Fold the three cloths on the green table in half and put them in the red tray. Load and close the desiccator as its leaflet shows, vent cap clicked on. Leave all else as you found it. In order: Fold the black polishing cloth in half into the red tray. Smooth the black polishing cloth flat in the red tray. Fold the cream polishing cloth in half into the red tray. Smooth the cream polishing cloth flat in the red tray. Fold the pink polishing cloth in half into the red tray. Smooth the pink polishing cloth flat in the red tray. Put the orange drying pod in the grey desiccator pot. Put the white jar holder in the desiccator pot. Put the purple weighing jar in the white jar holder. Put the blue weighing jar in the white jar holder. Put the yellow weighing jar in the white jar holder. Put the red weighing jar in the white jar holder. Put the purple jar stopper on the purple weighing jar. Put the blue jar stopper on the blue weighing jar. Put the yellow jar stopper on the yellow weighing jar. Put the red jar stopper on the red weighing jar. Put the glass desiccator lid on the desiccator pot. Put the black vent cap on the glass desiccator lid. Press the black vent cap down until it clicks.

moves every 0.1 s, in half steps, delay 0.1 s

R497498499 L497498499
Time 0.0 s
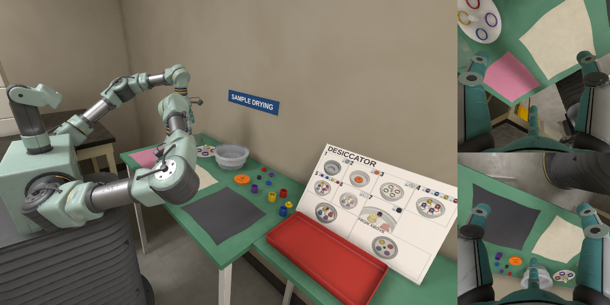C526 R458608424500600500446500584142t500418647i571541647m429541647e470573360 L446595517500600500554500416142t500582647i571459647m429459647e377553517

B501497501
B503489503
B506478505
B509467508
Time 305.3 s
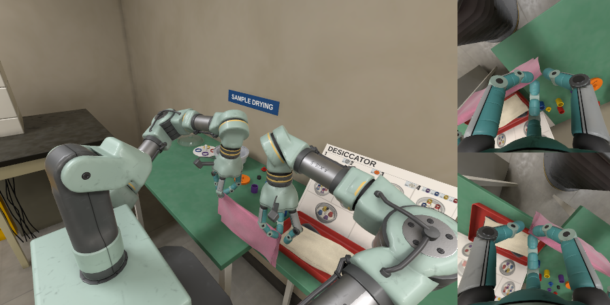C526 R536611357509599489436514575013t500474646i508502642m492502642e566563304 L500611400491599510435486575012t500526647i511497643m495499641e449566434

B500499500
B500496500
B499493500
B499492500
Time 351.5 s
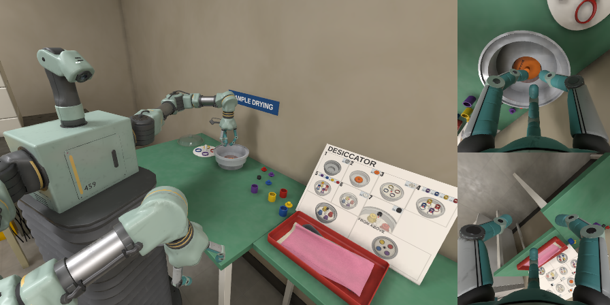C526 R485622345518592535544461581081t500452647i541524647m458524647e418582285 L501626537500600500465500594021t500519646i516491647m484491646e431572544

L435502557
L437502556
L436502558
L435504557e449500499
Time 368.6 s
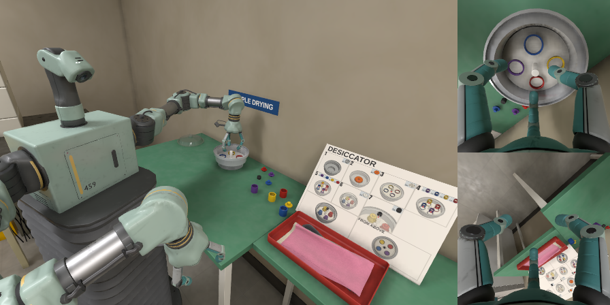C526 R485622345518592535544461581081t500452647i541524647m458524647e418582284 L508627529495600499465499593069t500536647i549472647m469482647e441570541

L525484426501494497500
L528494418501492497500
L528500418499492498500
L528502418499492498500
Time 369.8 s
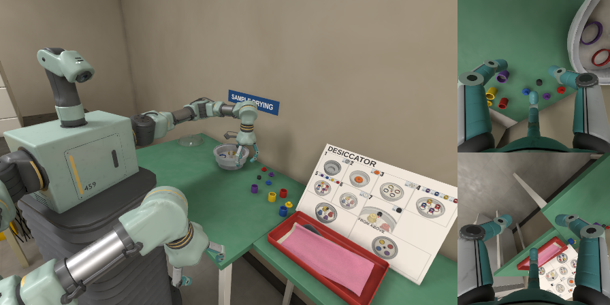C526 R485622345518592535544461581081t500452647i541524647m458524647e418582285 L523627487499600500453499588069t500536647i549472647m469482647e467577530

L526508424501492497500
L524514429
L521520440501496497500e546512463
L517524452499498498500
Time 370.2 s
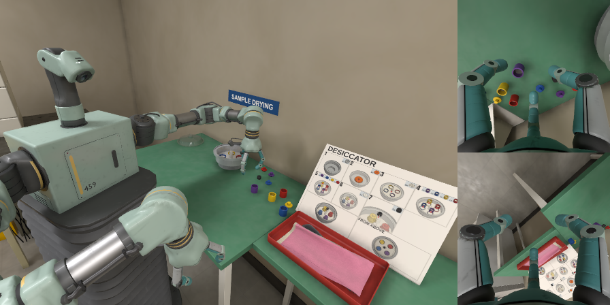C526 R485622345518592535544461581081t500452647i541524647m458524647e418582285 L528629474499600500450499586069t500536647i549472647m469482647e477581523

L511528462
L509530467
L508534470
L509532472
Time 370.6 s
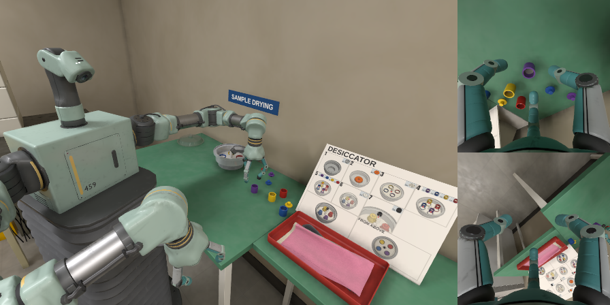C526 R485622345518592535544461581081t500452647i541524647m458524647e418582285 L531635467500600500449500586069t500536647i549472647m469482647e482583518

L508530473
L505524476
L504516482
L501510490
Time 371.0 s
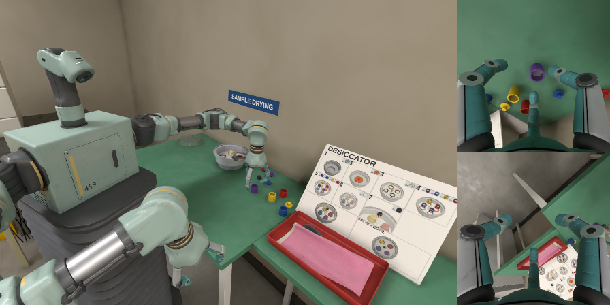C526 R485622345518592535544461581081t500452647i541524647m458524647e418582285 L533640462500600500449500586069t500536647i549472647m469482647e485585515

hold
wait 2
L496498497
L496502497
L498506497
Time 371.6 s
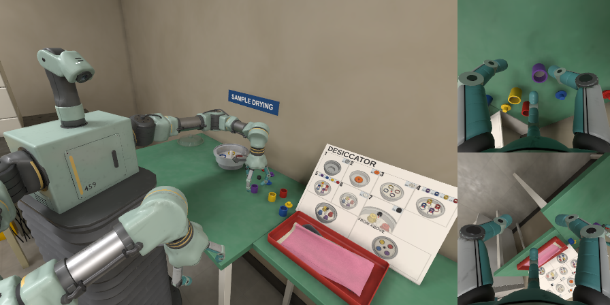C526 R485622345518592535544461581081t500452647i541524647m458524647e418582285 L533641461500600500449500586069t500536647i549472647m469482647e486586514

L497510499
L497512499
L497514499
L497514499
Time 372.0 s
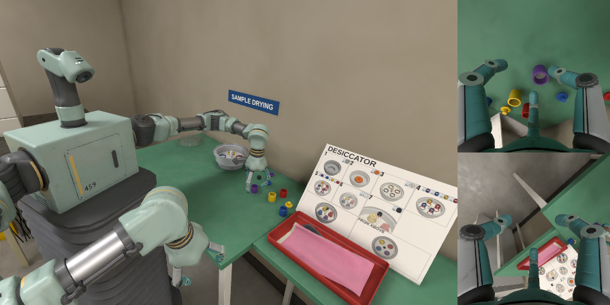C526 R485622345518592535544461581081t500452647i541524647m458524647e418582285 L533644461500600500449500586069t500536647i549472647m469482647e486587514

L497514499
L497514499
L497512499
L497508499
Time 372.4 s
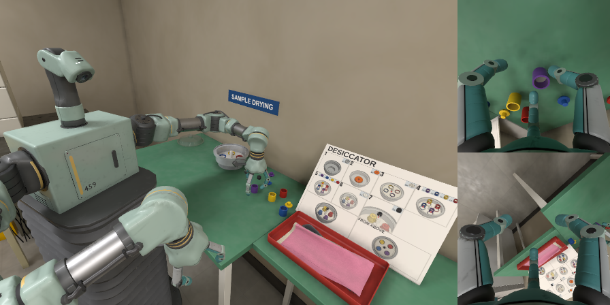C526 R485622345518592535544461581081t500452647i541524647m458524647e418582285 L533647461500600500449500586069t500536647i549472647m469482647e486588513

L499504498
hold
hold
hold
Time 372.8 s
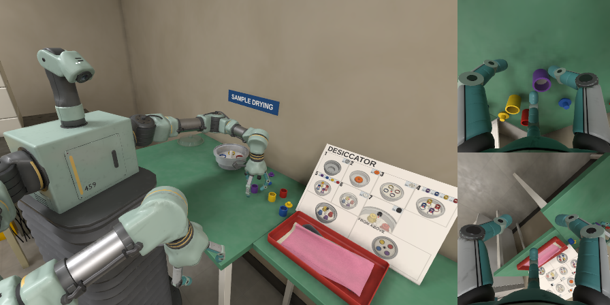C526 R485622345518592535544461581081t500452647i541524647m458524647e418582285 L533648461500600500449500586069t500536647i549472647m469482647e486589513

Lt500494501m503502501
Lt500496502
Lt500496502
Lt500495501m503502501
Lt500494500m503502501
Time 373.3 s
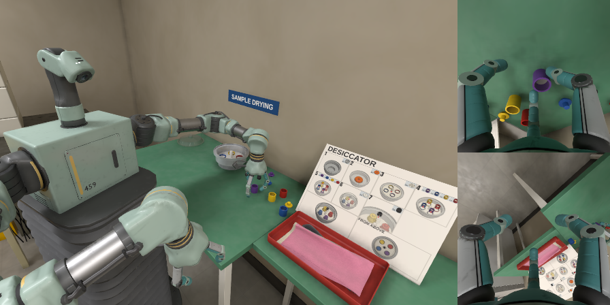C526 R485622345518592535544461581081t500452647i541524647m458524647e418582285 L533648461500600500449500586064t500532649i549472647m472484647e486589513

Lt500493499m503502501
Lt500492499m503502501
Lt500492499m504502500
Lt500493499m505502500
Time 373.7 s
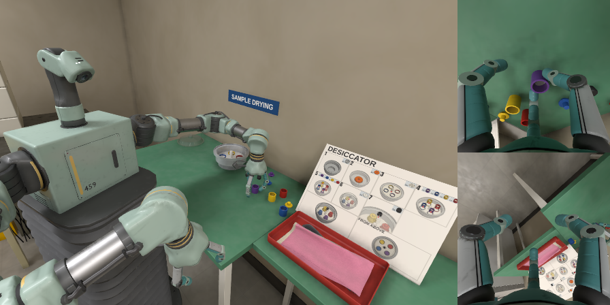C526 R485622345518592535544461581081t500452647i541524647m458524647e418582285 L533648461500600500449500586057t500524648i549472647m475486649e486589513

Lt500492498m505503499
L497498499t500491497
Lt500490497
Lt500489496
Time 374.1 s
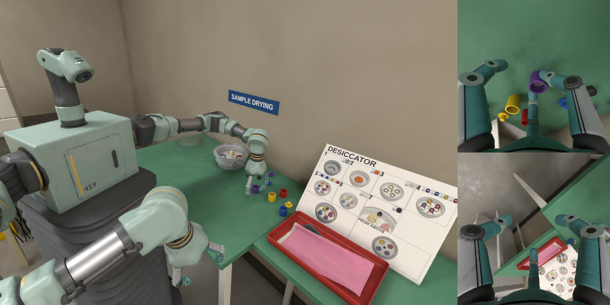C526 R485622345518592535544461581081t500452647i541524647m458524647e418582285 L533648461500600500449500586054t500519648i549472647m476484649e486589513

Lt500489496
L497496499t500489495
L497492499
L497484499
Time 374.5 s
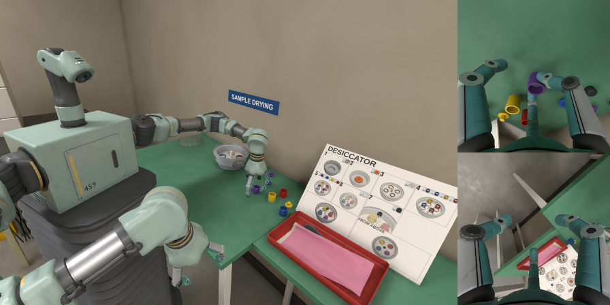C526 R485622345518592535544461581081t500452647i541524647m458524647e418582285 L533648461500600500449500586052t500514646i549472647m474481650e486589513

L497474499
L497464499
L497458499
L497454499
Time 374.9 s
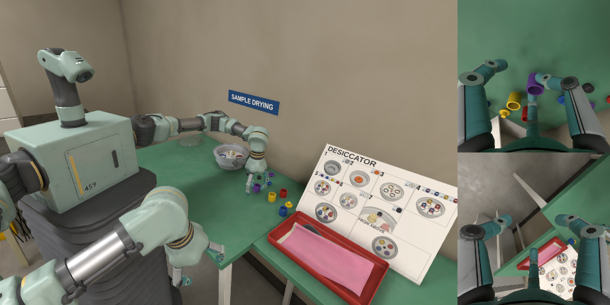C526 R485622345518592535544461581081t500452647i541524647m458524647e418582285 L533645461500600500449500586052t500512645i549472647m472480650e486588513

L497454499
L496454497
L497454499
L497454499
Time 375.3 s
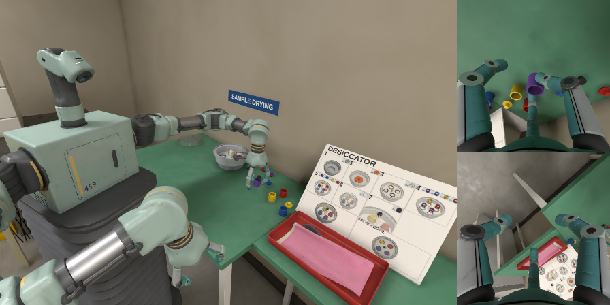C526 R485622345518592535544461581081t500452647i541524647m458524647e418582284 L533637461500600500449500586052t500512645i549472647m472480650e486585513

L496454500
L494454501
L492456507
L487460518500496500500
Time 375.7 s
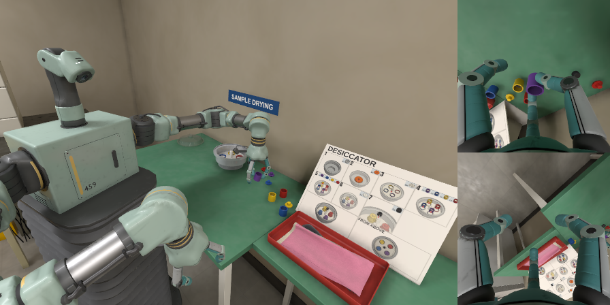C526 R485622345518592535544461581081t500452647i541524647m458524647e418582285 L533630461500600500449500586052t500512645i549472647m472480650e486583513

L481466531500492500500
L474476544500488500500
L471486551499488498500
L467492555499486498500
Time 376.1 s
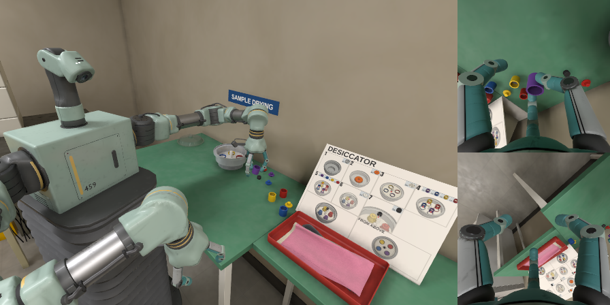C526 R485622345518592535544461581081t500452647i541524647m458524647e418582285 L531624466500600500446500584052t500512645i549472647m472480650e483580516

L467496555499486498500
L467496555497486499500
L467498555498488501500
L468496557500488500500
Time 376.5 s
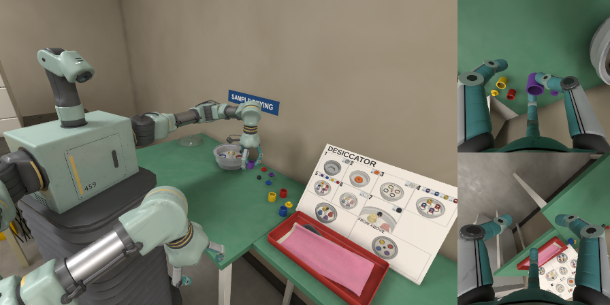C526 R485622345518592535544461581081t500452647i541524647m458524647e418582285 L526623476501600499439502579052t500512645i549472647m472480650e475579524

L468496557500488500500
L468496557499486498500
L467496555499486498500
L467496555499486498500
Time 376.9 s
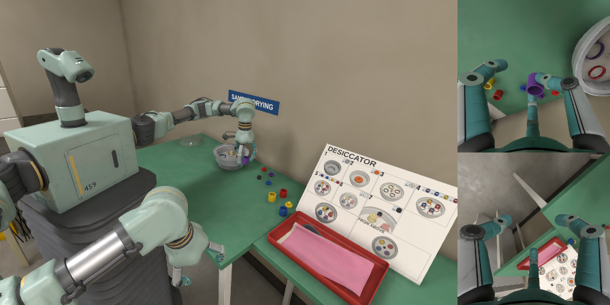C526 R485622345518592535544461581081t500452647i541524647m458524647e418582284 L521623486501600498433502574052t500512645i549472647m472480650e466577531

L467496555499486498500
L467498555499486498500
L467498555499488498500
L467496555499488498500
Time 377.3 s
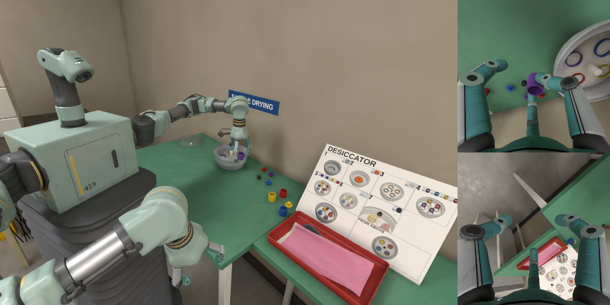C526 R485622345518592535544461581081t500452647i541524647m458524647e418582284 L515623496503600498427504568052t500512645i549472647m472480650e455574536

L468496557498486501500e451496518
L468498557498486501500e450498517
L468500554499486498500e453504515
L472508548499488498500e460498511
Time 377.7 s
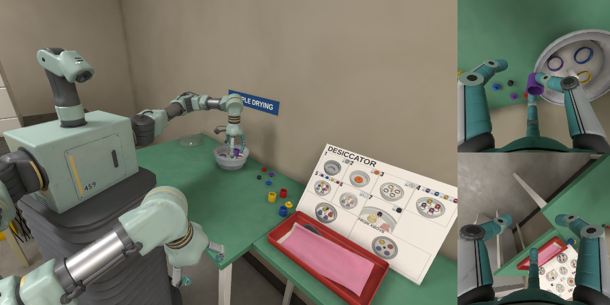C526 R485622345518592535544461581081t500452647i541524647m458524647e418582285 L510623507503600497421504562052t500512645i549472647m472480650e446573540

L478514538499490498500e468502509
L484522525
L489526513
L493528504
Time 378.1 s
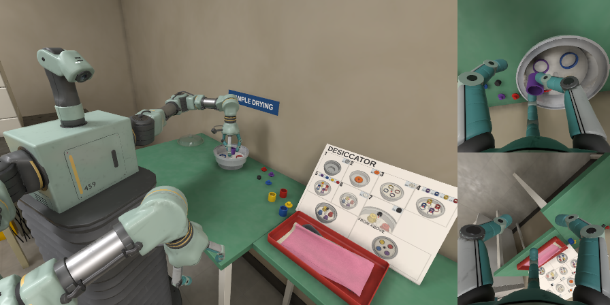C526 R485622345518592535544461581081t500452647i541524647m458524647e418582285 L506626514504600496418506557052t500512645i549472647m472480650e438573542

L496528500
L497524499
L497518499
L497512499
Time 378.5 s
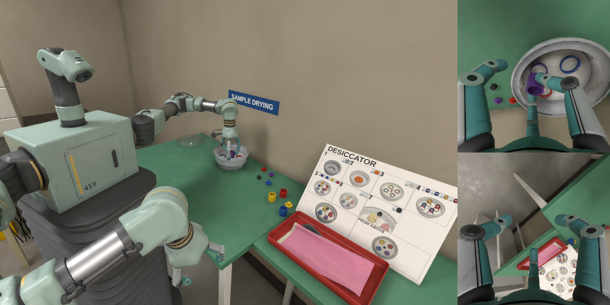C526 R485622345518592535544461581081t500452647i541524647m458524647e418582285 L506632515504600496418505557052t500512645i549472647m472480650e438574543

L497506499
hold
hold
hold
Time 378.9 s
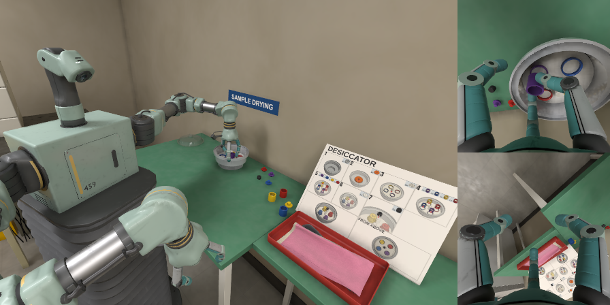C526 R485622345518592535544461581081t500452647i541524647m458524647e418582285 L506634515504600496418505557052t500512645i549472647m472480650e438574543

L497498499502500499500
L496500500503500496500
L493502499503500494500
L491502500504500491500
L490504499503500489500
